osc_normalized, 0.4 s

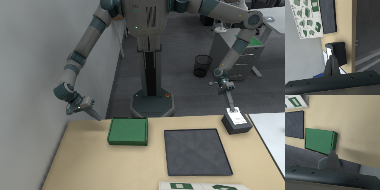R 703 -274 179, 0 37 -93, 0 -93 -37, 0. L 571 552 87, 90 14 -41, -41 -7 -91, 0. Base. Camera 1146 82 883, -66 -11 -74, -6 99 -9

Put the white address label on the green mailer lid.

[0.003, 0.002, -0.002, 0.000, 0.000, 0.000, 1.00, -0.035, -0.004, 0.192, 0.000, 0.000, 0.000, 1.00, 0.000, 0.000, 0.000]
